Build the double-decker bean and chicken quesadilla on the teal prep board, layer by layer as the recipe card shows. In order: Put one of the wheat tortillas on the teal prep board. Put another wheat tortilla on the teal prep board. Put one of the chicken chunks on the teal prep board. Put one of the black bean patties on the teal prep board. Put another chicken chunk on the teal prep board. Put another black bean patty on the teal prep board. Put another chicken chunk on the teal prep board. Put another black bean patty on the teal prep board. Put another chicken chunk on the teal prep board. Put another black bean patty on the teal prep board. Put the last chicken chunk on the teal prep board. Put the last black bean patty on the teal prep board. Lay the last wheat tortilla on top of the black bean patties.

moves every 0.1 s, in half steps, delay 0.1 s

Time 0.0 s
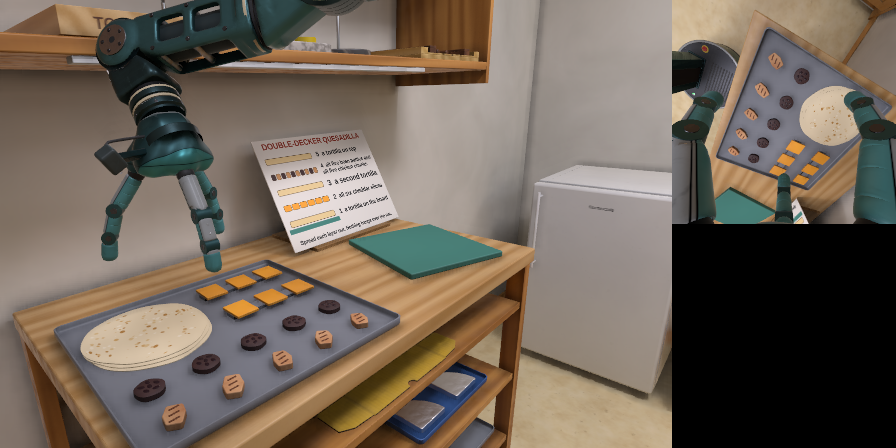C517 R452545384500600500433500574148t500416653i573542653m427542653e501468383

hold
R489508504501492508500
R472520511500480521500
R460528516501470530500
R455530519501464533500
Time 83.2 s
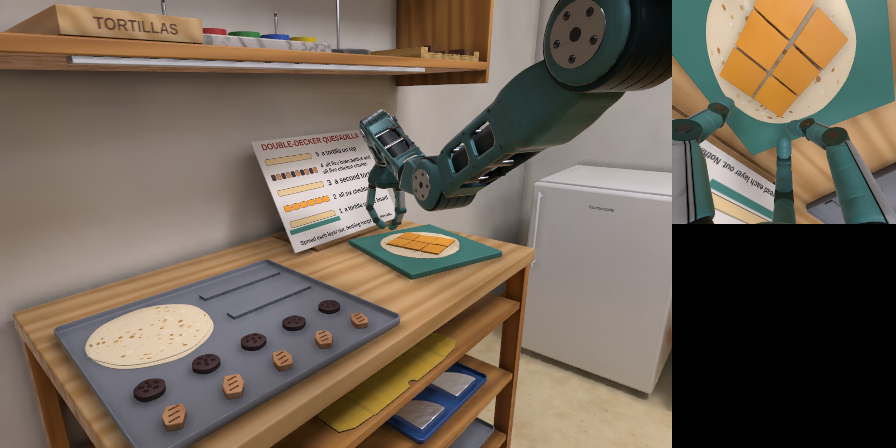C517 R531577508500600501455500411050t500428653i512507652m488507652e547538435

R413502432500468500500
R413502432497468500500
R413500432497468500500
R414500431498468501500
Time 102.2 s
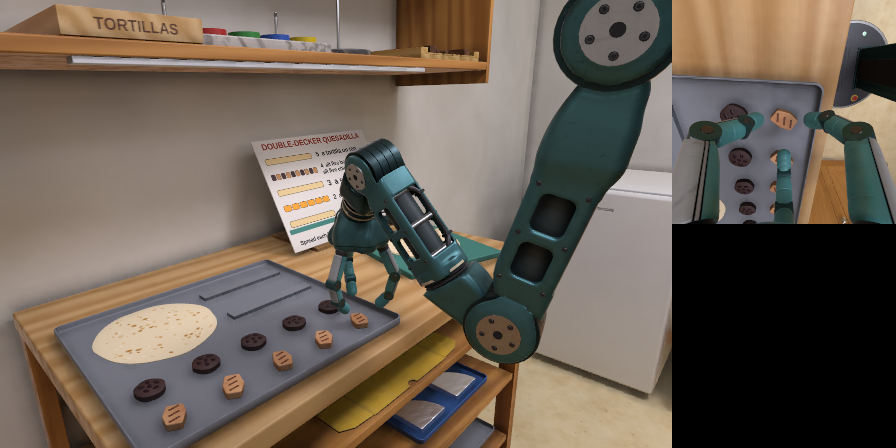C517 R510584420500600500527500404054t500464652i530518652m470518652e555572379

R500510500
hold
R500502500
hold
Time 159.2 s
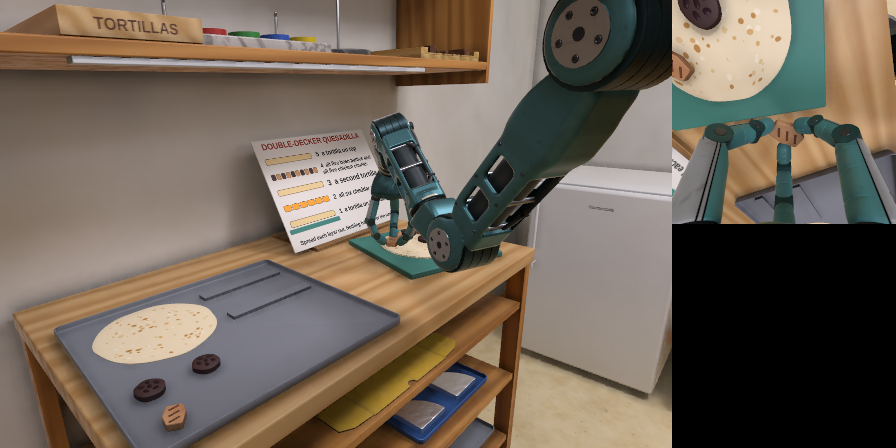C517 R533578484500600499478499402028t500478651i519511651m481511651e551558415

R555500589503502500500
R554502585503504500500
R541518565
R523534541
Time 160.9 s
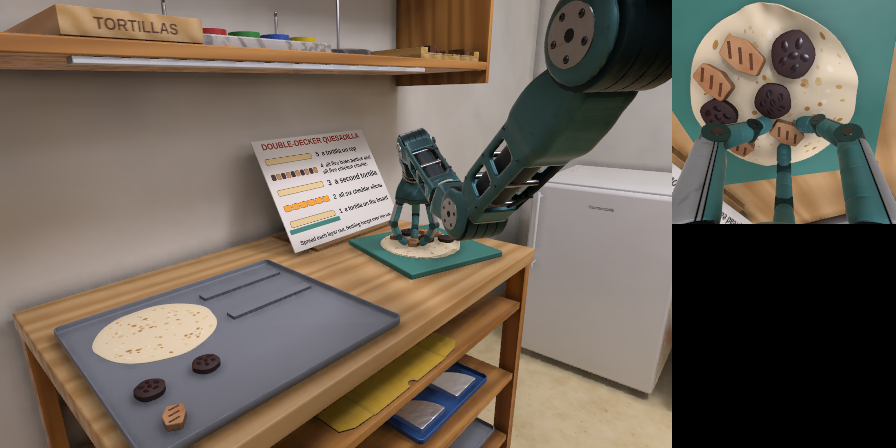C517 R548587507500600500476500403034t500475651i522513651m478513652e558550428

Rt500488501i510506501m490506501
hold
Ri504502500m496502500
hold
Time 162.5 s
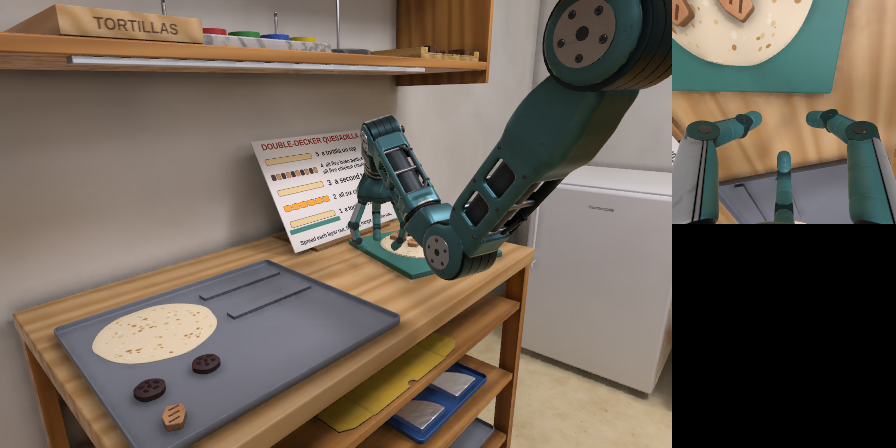C517 R522578475500600501500501400060t500462652i533519652m467519652e549559412

R431500417498480501500
R433502418499478498500
R433500418499476498500
R433500418498476501500
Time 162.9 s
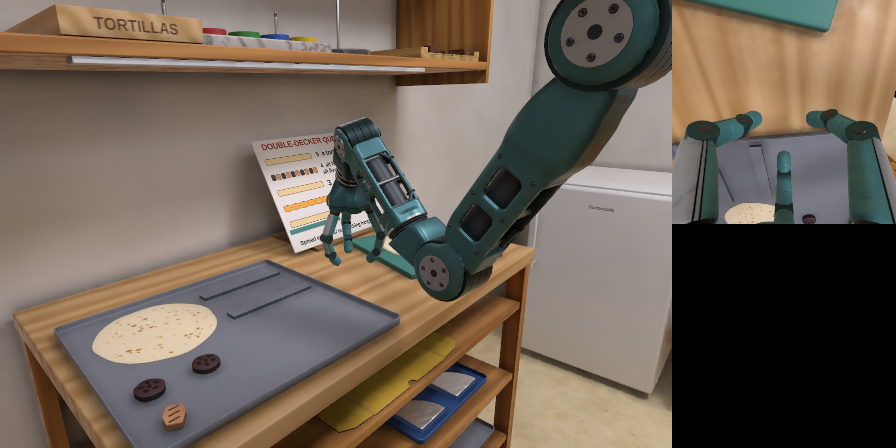C517 R507578457501600501517501401060t500462652i533519652m467519652e544563402

R433500418498476501500
R434502417498474501500
R435500419498474501500
R434500420498476501500
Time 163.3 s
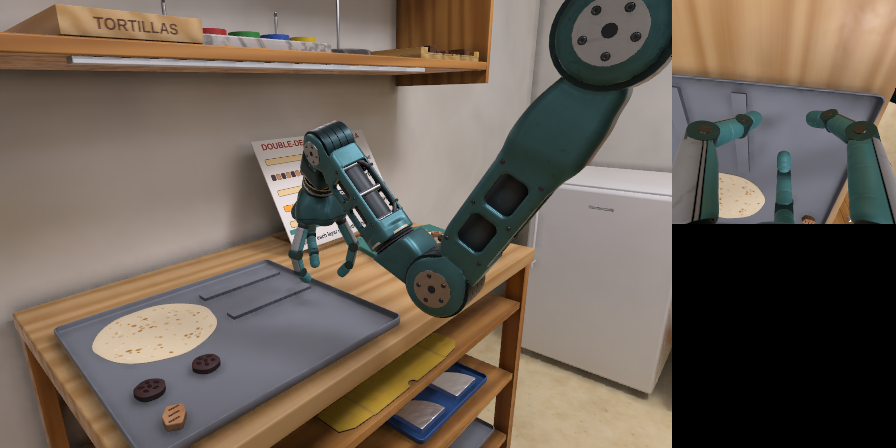C517 R492578438500600501535501406060t500462652i533519652m467519652e539564394

R431500420498476501500
R433500418500474500500
R433500418500474500500
R433500418498476501500
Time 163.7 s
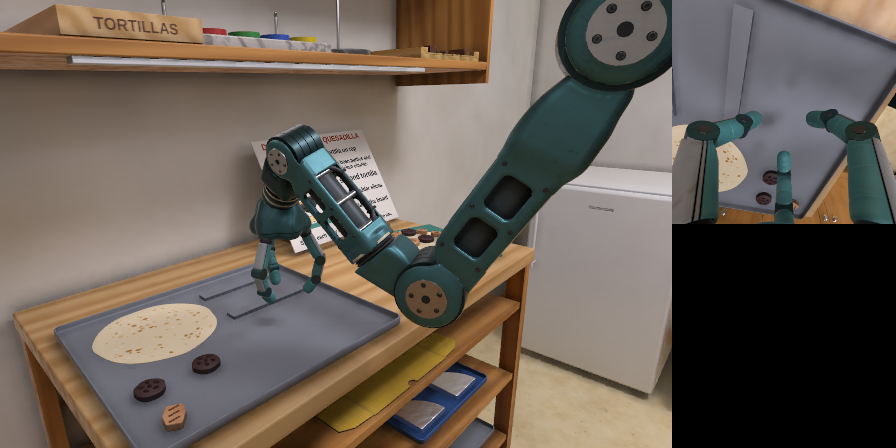C517 R477578421500600501552501415060t500462652i533519652m467519652e533563386

R434498417498478501500
R434500417498478501500
R434502420498478501500
R439516426498480501500
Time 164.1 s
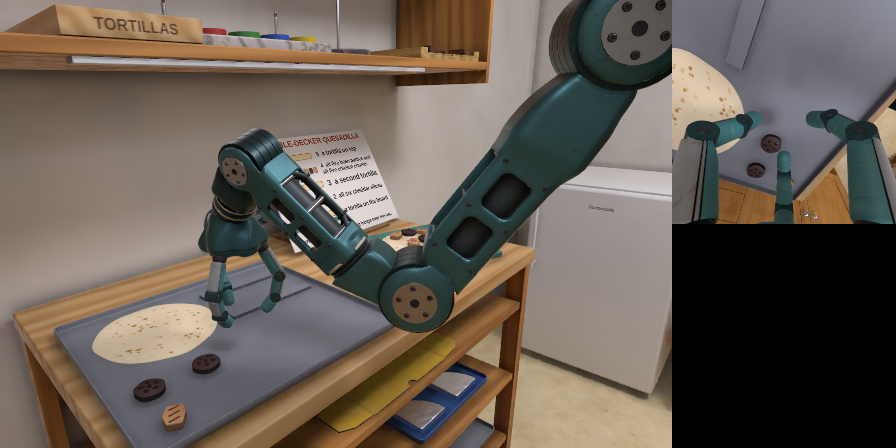C517 R462578402500600500566500425060t500462652i533519652m467519652e526561379

R447528435498482501500
R467538460
R489540486
R499528498
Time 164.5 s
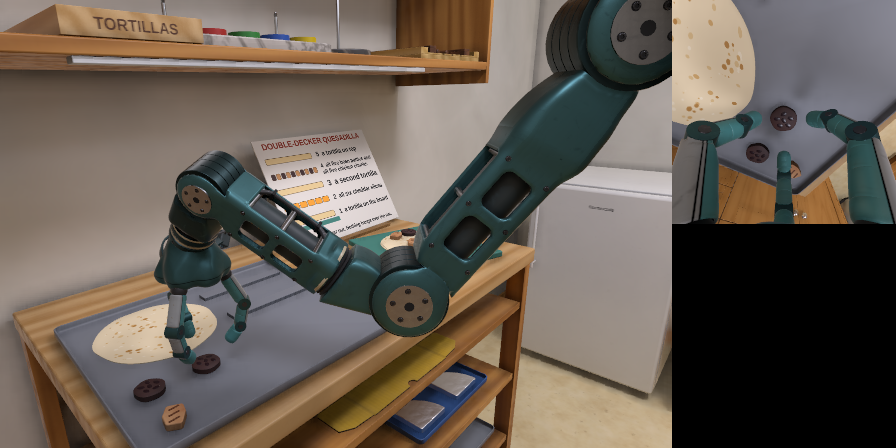C517 R452585391500600500574500432060t500462652i533519652m467519652e522559374

R501512502
R501504502500498500500
hold
R500500500
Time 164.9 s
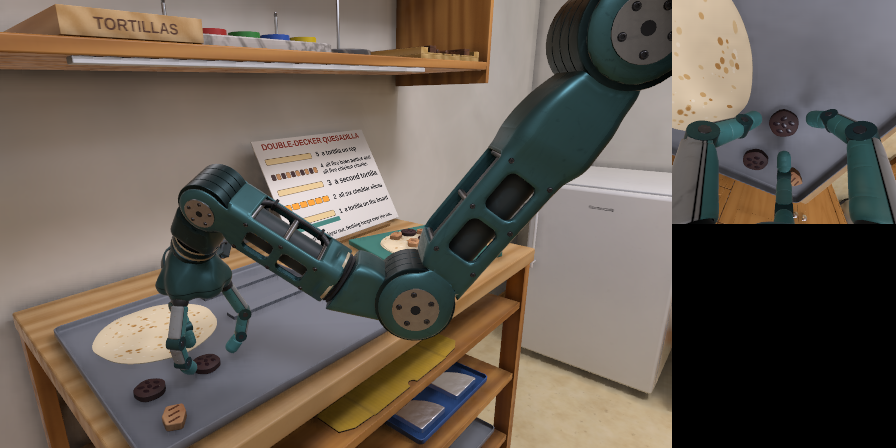C517 R452588391500600500574500433060t500462652i533519652m467519652e524560374

hold
R500502500t500502500i498499500m502499500
R500514503500502500500t500508500i493496500m507496500
R501526504t500512500i490494500m510494500
R501522504t500511500i490494500m510494500
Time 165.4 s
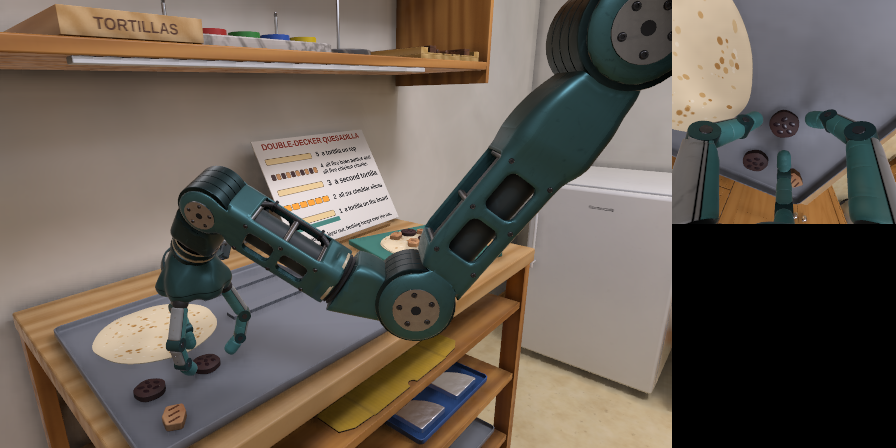C517 R452589391500600500574500432055t500465652i531518652m469518652e524560374

R500510503t500503499i496498499m504498499
Rt500501500i499500500m501499500
R500502500t500503500i497498499m504498499
Rt500507498i492495497m508495497
Rt500509497i489493496m512493495
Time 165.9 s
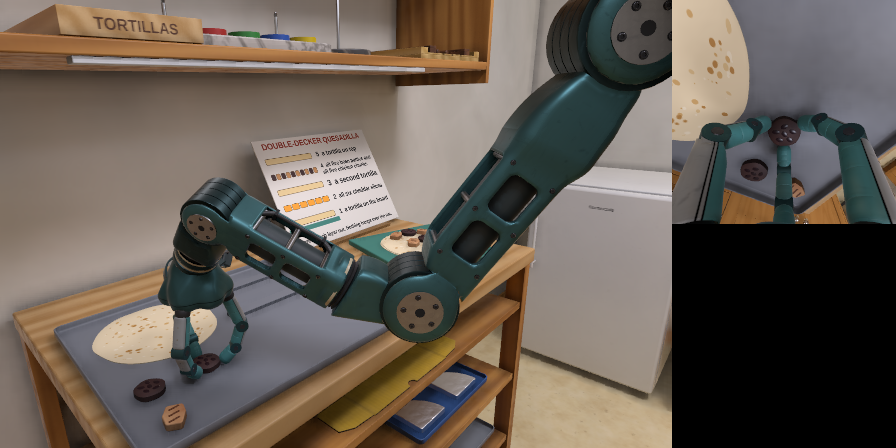C517 R452592392500600500573500432036t500474652i523513652m477513652e525561374

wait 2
R500478500
R503456503500502500500
R516436516501506502500
R531430531500512500500
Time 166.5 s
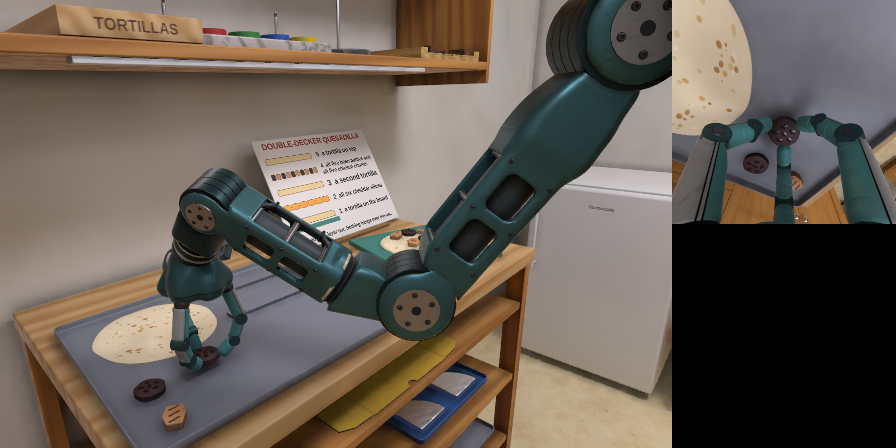C517 R453587392500600500573500432034t500475652i522513652m478513652e524560374

R553454552499518498500
R567484569500524500500
R575500575500528500500
R576500577500528497500
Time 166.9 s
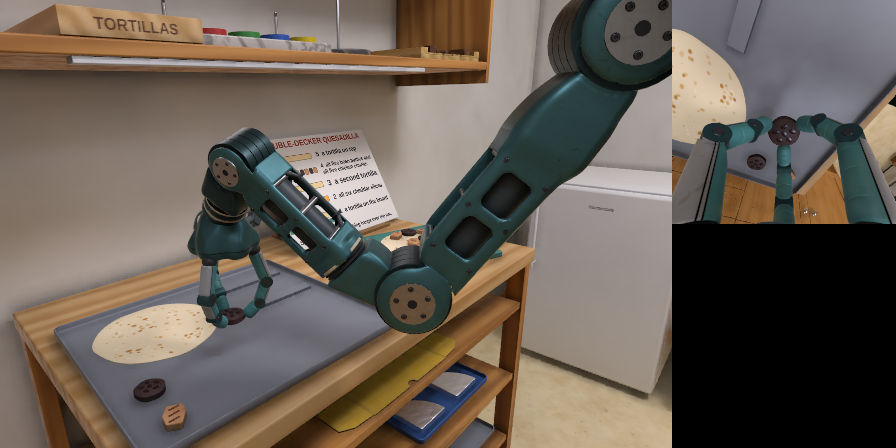C517 R463577402499600500564501423034t500475652i522513652m478513652e526561378

R575500575500530497500
R575500575500532500500
R575500575500532500500
R575500575500532497500
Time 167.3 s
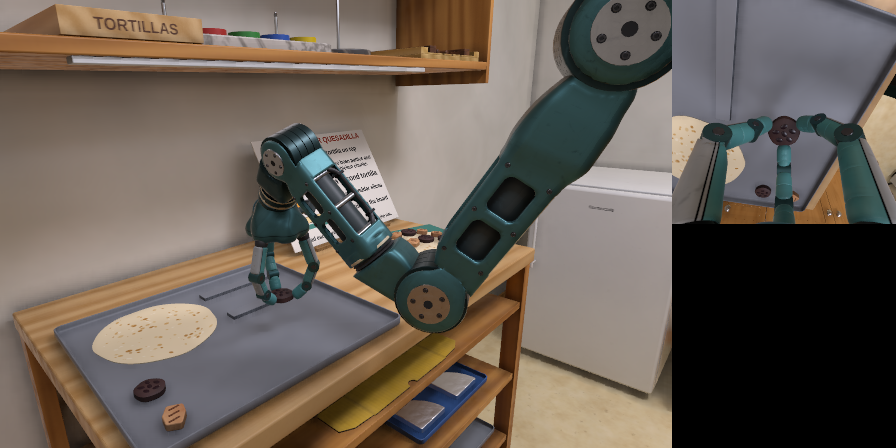C517 R480577419499600500544500410034t500475652i522513652m478513652e534564385

R575500575502534499500
R575500575502534499500
R575500575500532497500
R574500574502532499500
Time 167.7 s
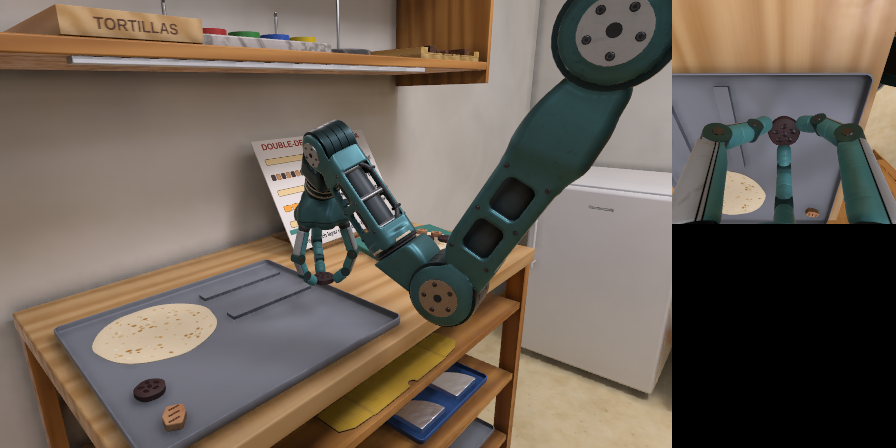C517 R497577436499600500520500402034t500475652i522513652m478513652e540565391

R575500575502534499500
R575500575502534499500
R574500577500534500500
R572500575500532500500
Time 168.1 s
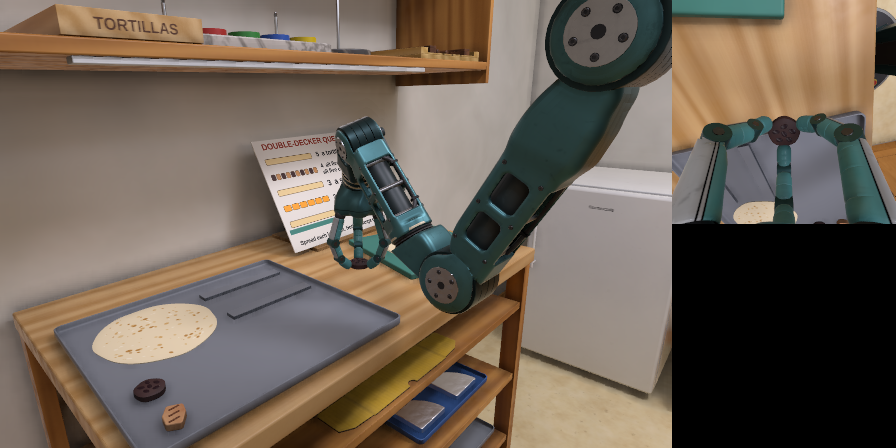C517 R514578452500600500495500400034t500475652i522513652m478513652e545565399

R574500574502532499500
R575500575502530499500
R575498575502530499500
R574498574502530499500
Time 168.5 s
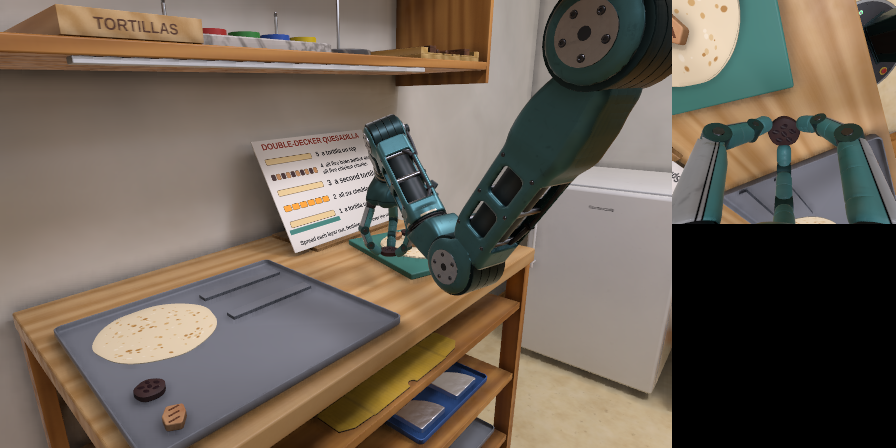C517 R530578469499600500471499404034t500475652i522513652m478513652e550562408

R575500575502528499500
R575500575502526499500
R574500574502524499500
R570504569502524499500
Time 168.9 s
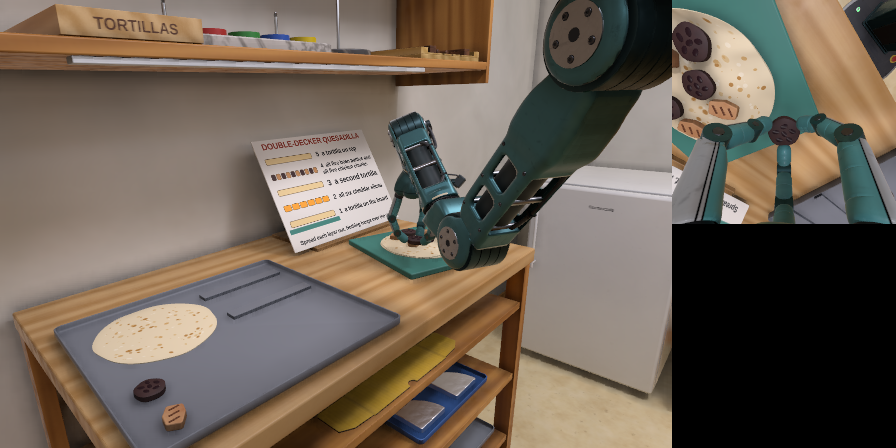C517 R547578485500600500451499413034t500475652i522513652m478513652e556557418

R552518550502518499500
R531532531503510500500
R514540517503506500500
R504540505500502500500m510494496
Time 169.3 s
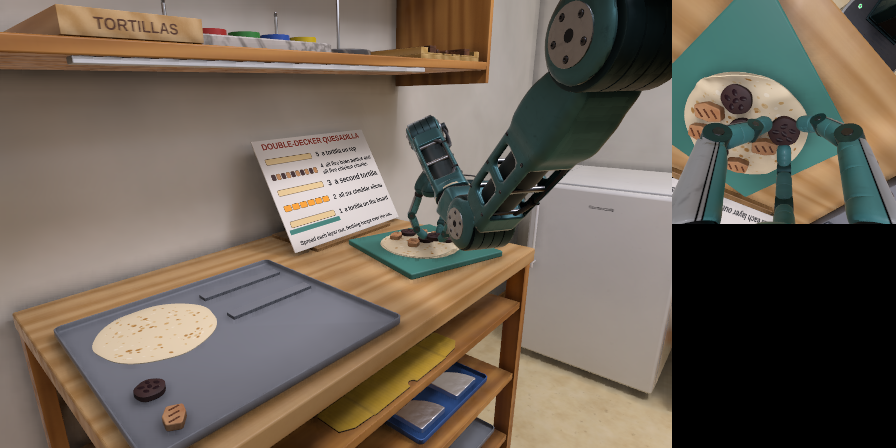C517 R559582497500600500439500421034t500475652i522513652m478513652e561553425

R500524500
hold
R500500500
hold
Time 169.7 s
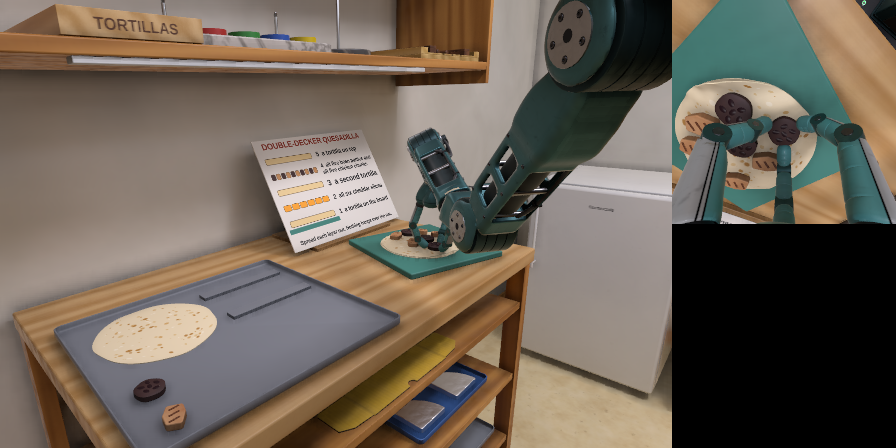C517 R560587498500600500439499421034t500475652i522513652m478513652e561554424

hold
Rt500508497m511494496
Rt500504498i493496497m507496497
Rt500496499i501501499m499501499
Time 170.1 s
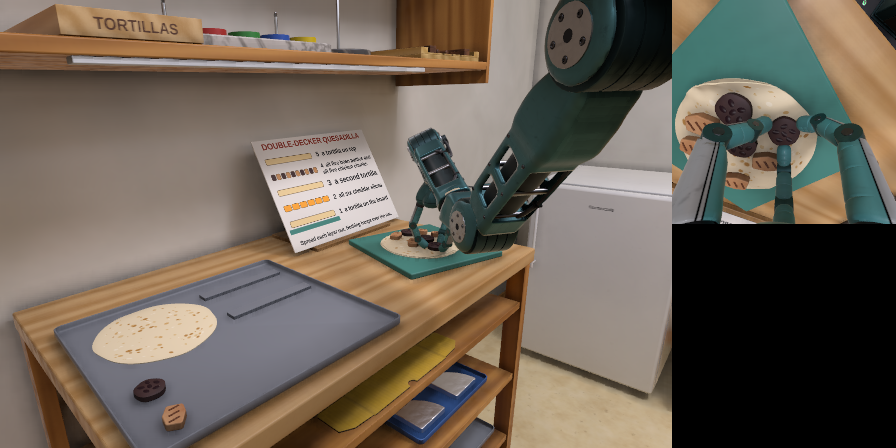C517 R560587498500600500439500421034t500475652i522513652m478513652e561554424

Rt500490500i508504500m492504500
Rt500490501i509505501m491505501
Rm493504501
hold
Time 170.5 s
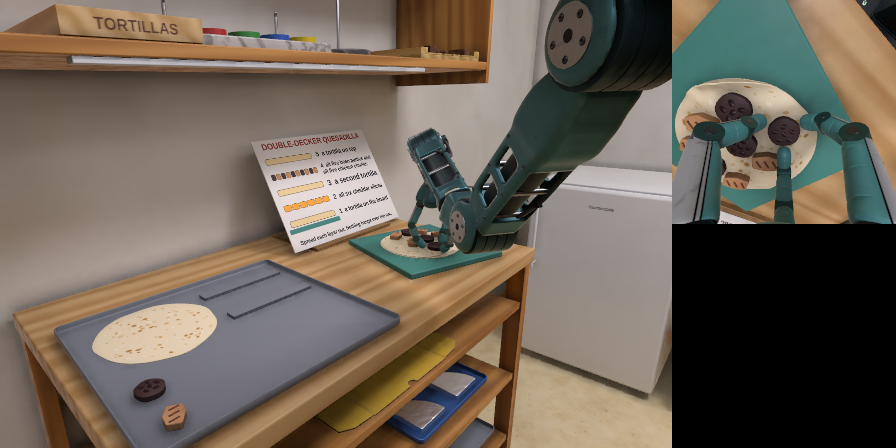C517 R560587498500600500439500421049t500467652i528516652m472516652e561554424

Ri501500500
R500496500
R499480498
R494462492
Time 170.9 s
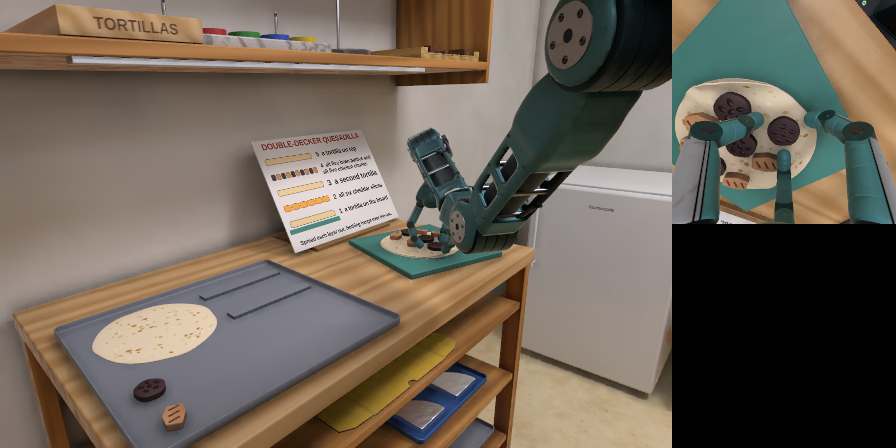C517 R560587498500600500439500421055t500464652i531518653m469518652e561554424

R476460471500490500500
R454466444500478500500
R440480425500472500500
R435494419500470500500
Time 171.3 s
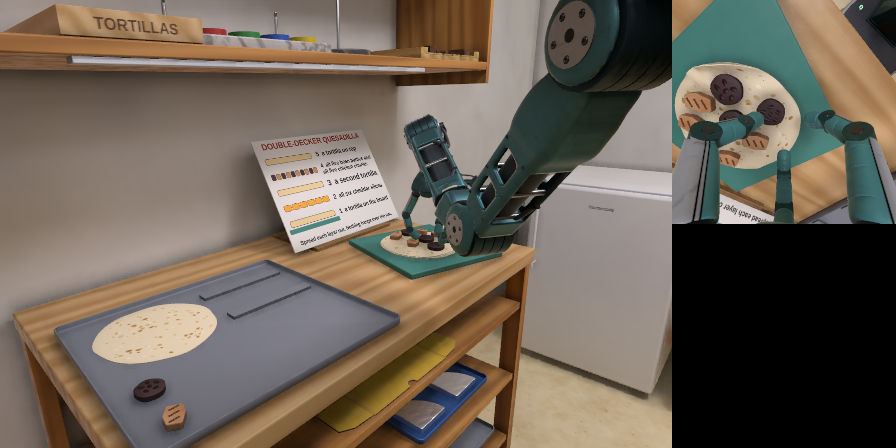C517 R555579491500600500445500416055t500464653i531518653m469518652e559555421

R434500417499470498500
R435502419497470500500
R434502420497468500500
R432502421498466501500
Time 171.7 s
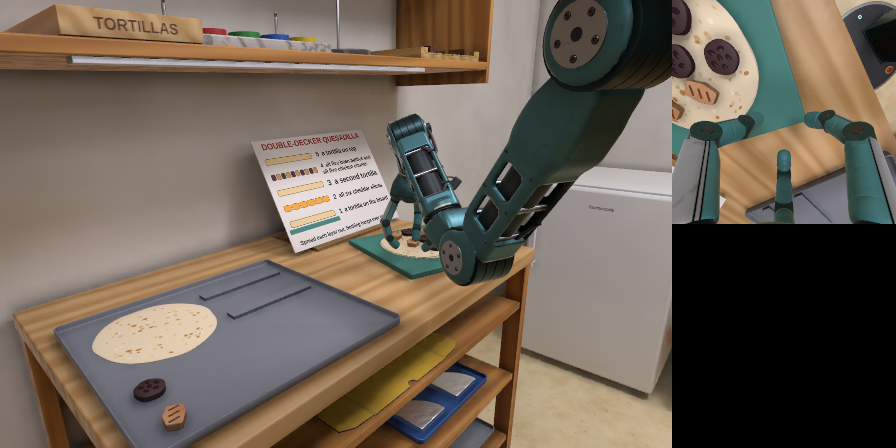C517 R540578473500600501465501406055t500464653i531518653m469518652e554562410

R434500423498464501500
R434500423498464501500
R432500424500464500500
R433502425499464498500
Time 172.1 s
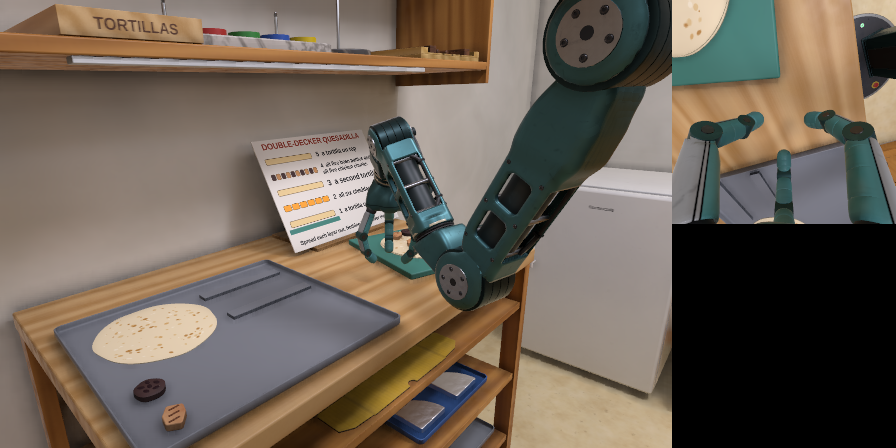C517 R525578456500600501492501400055t500464653i531518653m469518652e551566399

R435502427497464500500
R437500430498464501500
R438500432498464501500
R438500432498464501500
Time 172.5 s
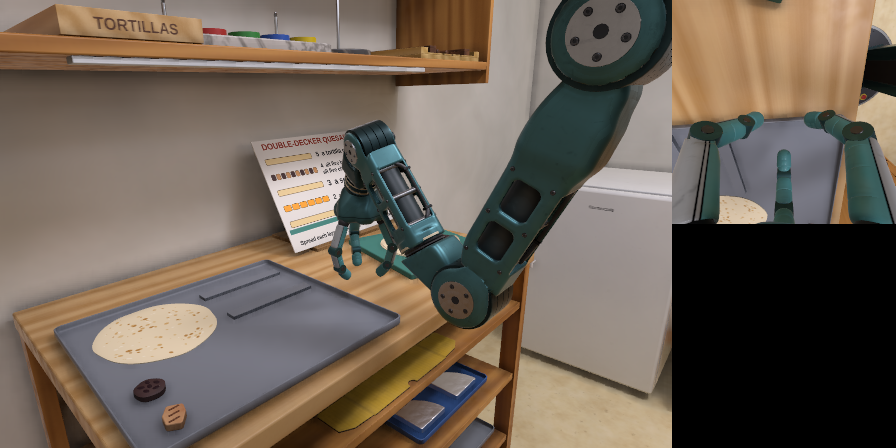C517 R511578440501600501519501402055t500464653i531518653m469518652e548568391

R438500432498464501500
R438500432498464501500
R440500430498464501500
R443500428498464501500
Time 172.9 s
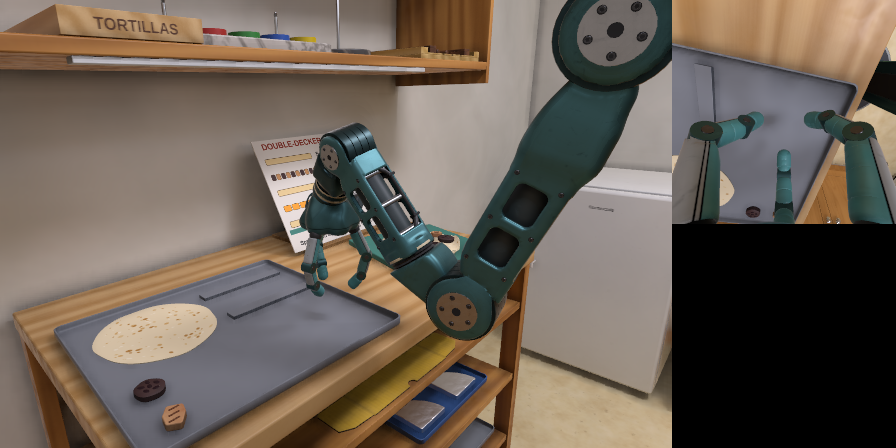C517 R497578425500600501545500411055t500464653i531518653m469518652e544568386

R446500425498464501500
R446500422498464501500
R448498421500464500500
R449500420500464500500
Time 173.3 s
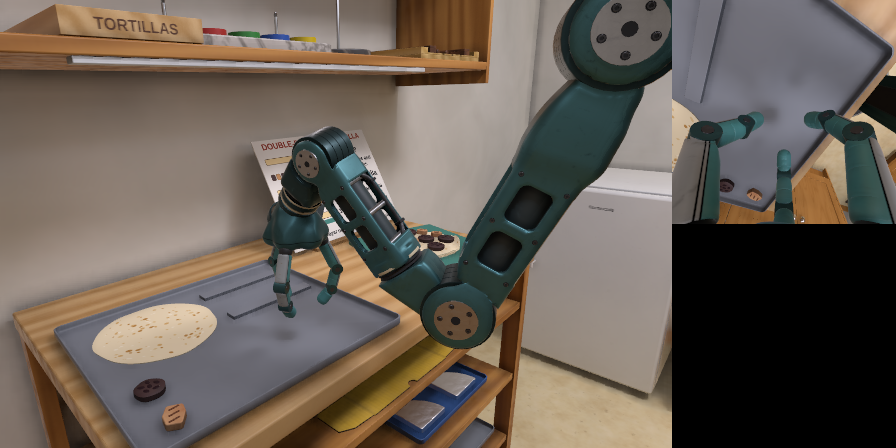C517 R484578409500600500568500427055t500464653i531518653m469518652e540568380

R449500420498464501500
R445500421498464501500
R441500419498466501500
R438500419498470501500
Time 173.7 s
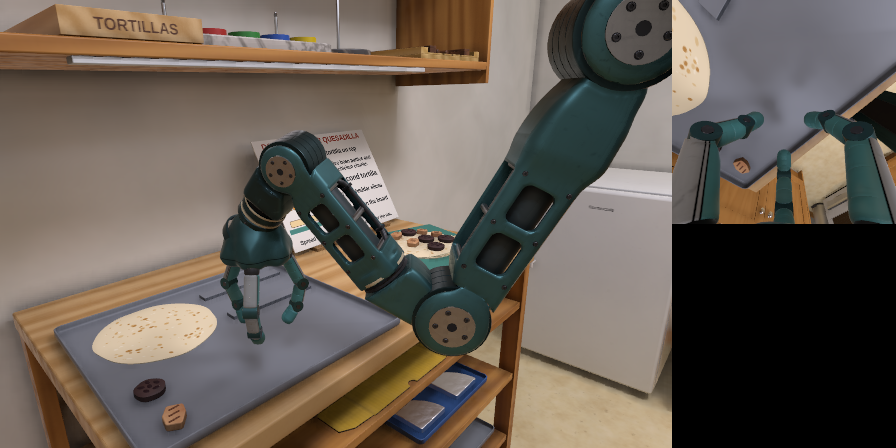C517 R473578391500600501586500449055t500464653i531518653m469518652e535566374

R435500419498470501500
R435502419498470501500
R440514425498472501500
R449528435498474501500
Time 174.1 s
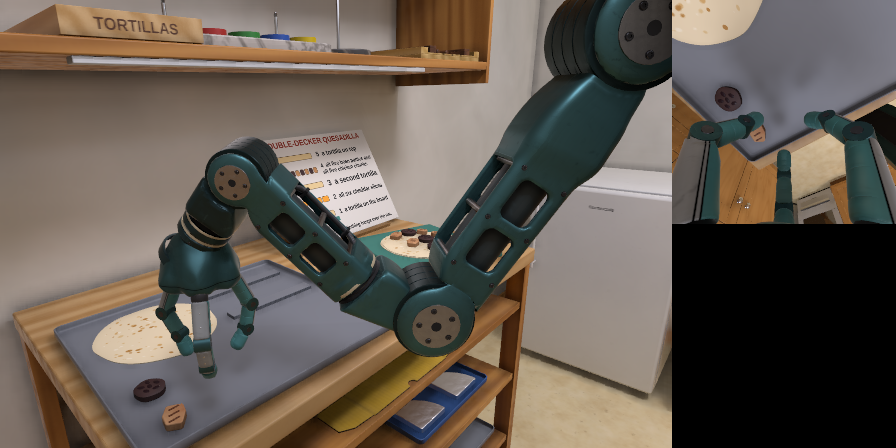C517 R458578373500600500595500470055t500464653i531518653m469518652e527562368

R467538460498482501500
R487540485498492501500
R500528500
R501514502
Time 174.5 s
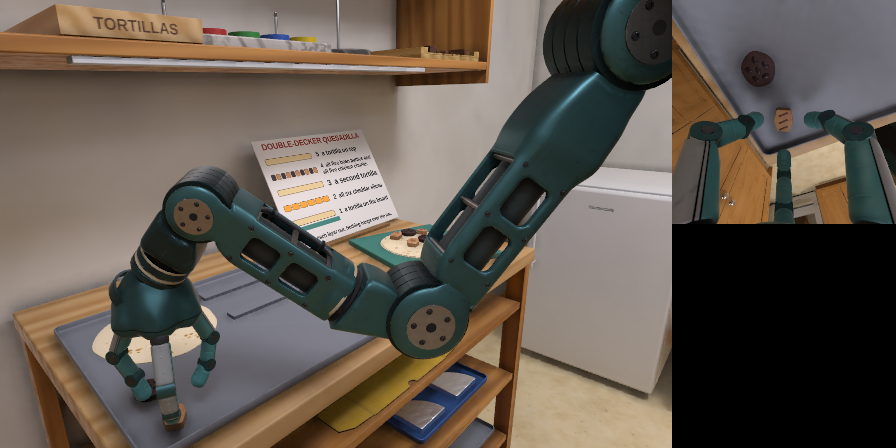C517 R451586363501600500599499483055t500464653i531518653m469518652e525560365

hold
hold
hold
R497514505t500505500i496497500m504497500
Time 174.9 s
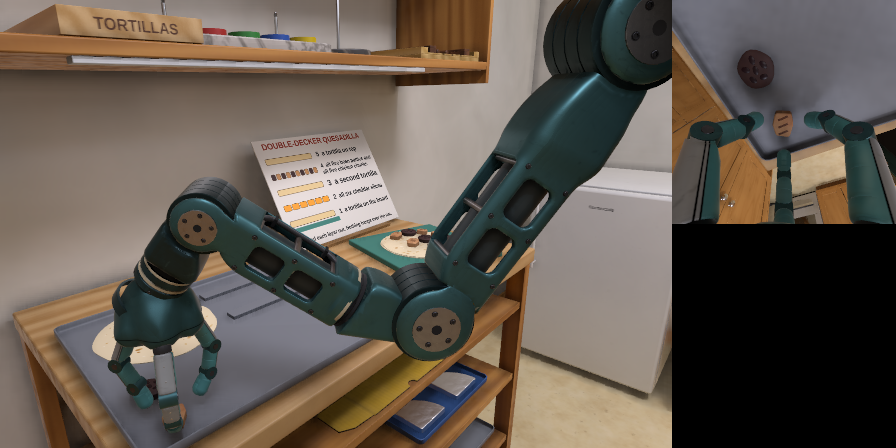C517 R451588363500600500599500483055t500464653i531518653m469518652e526561365

R496528508t500511500i491495500m509495500
R498522507t500512500i489494500m510494500
R500510503501502502500t500511500i490494500m511494500
Rt500503499i496497499m504497499
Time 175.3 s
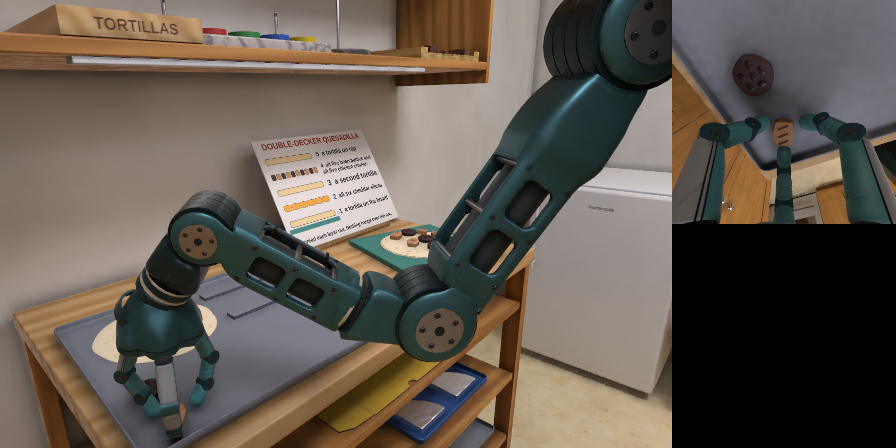C517 R450592364500600500599500483038t500474653i524514653m476514653e527562366

Rt500507497i492495496m508495496
Rt500509496i489494494m511494494
Rt500506498i493496497m507496497
hold
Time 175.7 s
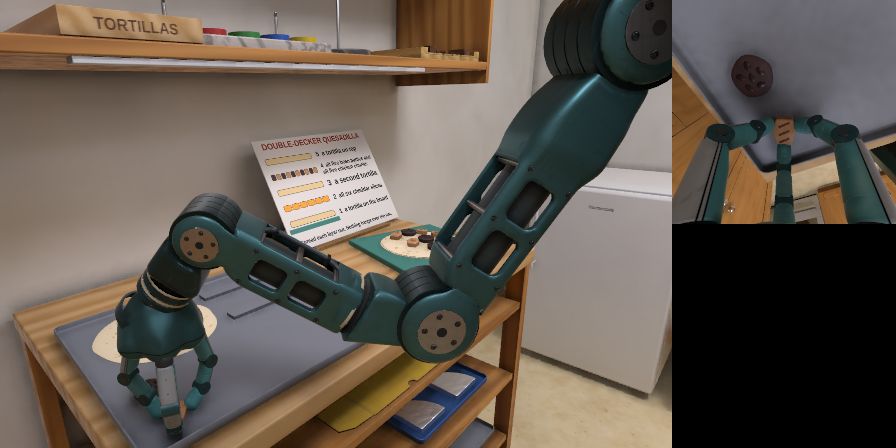C517 R450592365500600500598500483027t500479652i519511652m481511651e528562366

hold
R500478500
R501454502500502500500
R511436517500508500500
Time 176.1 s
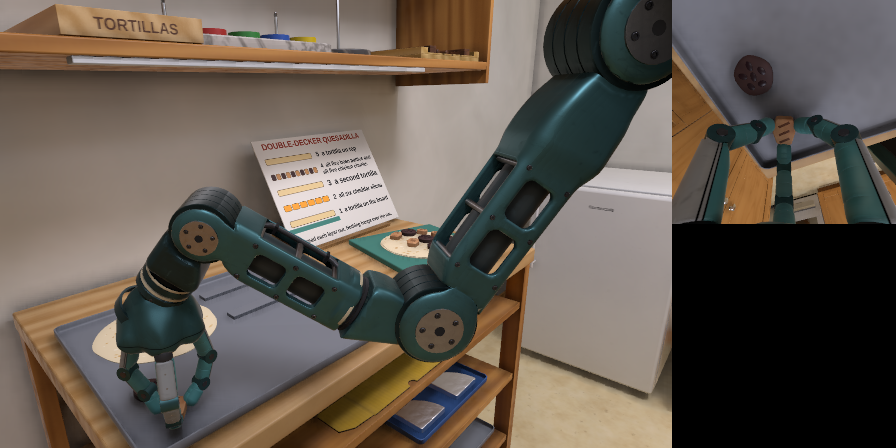C517 R450589365500600500598500482027t500479652i519511652m481511652e527562366

R525432536500516500500
R544454560499526498500
R558482579499532498500t500506498i492495497m508495497
R564498587502534499500t500507497i491494496
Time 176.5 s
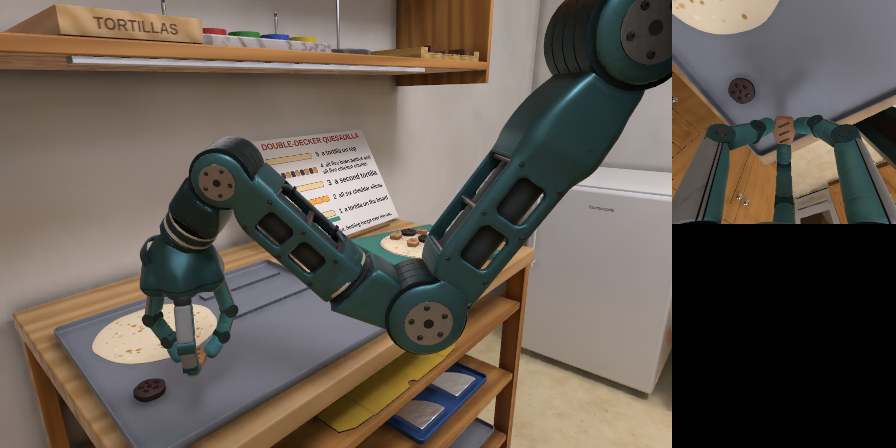C517 R457577374499600500595501468027t500479652i519511652m481511652e525561368

R564502587502534499500m509494496
R563502586500534497500i491494496
R560500582500536497500
R558500579502536499500
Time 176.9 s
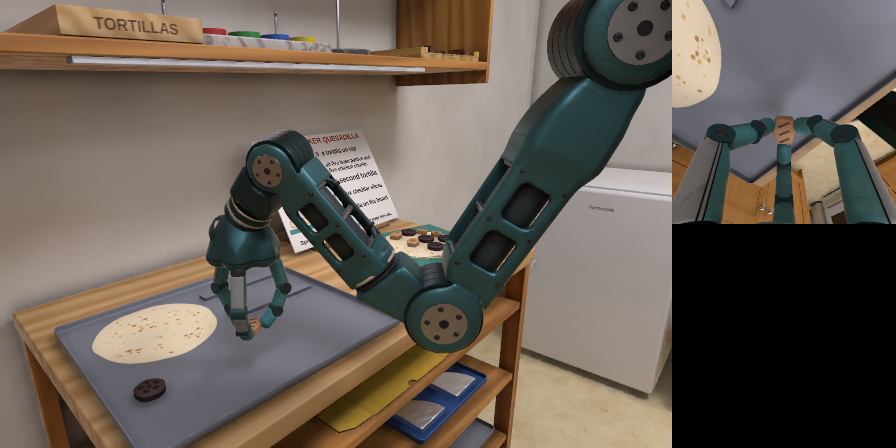C517 R472577393500600500583500444026t500479652i519511652m481511652e533565375

R556500578502538499500
R556500578502538499500t500506498i492495497m507495497
R555500576500536500500i491494496m509495496
R555500576500536500500i492495497m507495497
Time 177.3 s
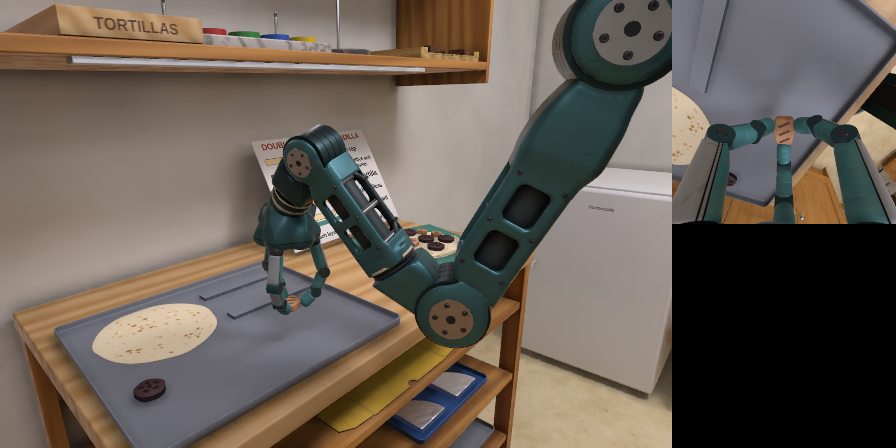C517 R484577410499600500564500423027t500479652i519511652m481511652e539567380

R554500575502538499500t500507497i491494496m509495496
R554500575502538499500t500505498i494496497m506496497
R555500574502538499500i493495497m507496497
R554500572502538499500i494496497m506496497
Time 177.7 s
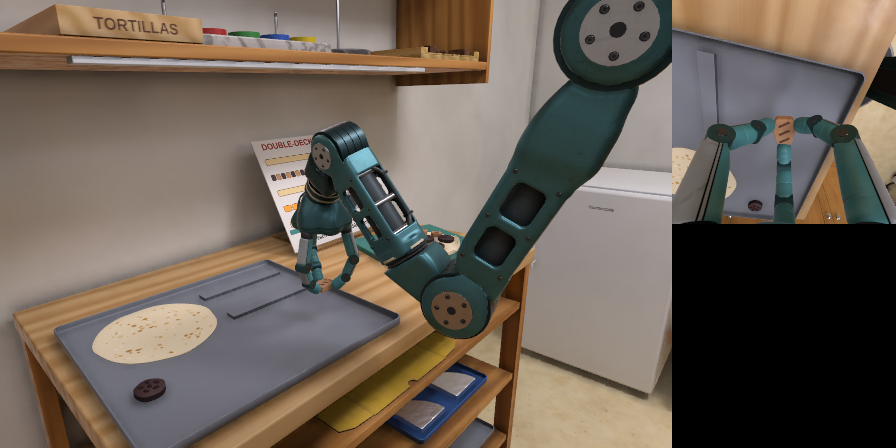C517 R497577427499600500539500408027t500479652i519511652m481511652e543568386

R553500573502536499500i493495497
R554500575502536499500i494496497m506496498
R555500576502536499500i494496497m506496498
R556500578500538500500i493495496m507496497
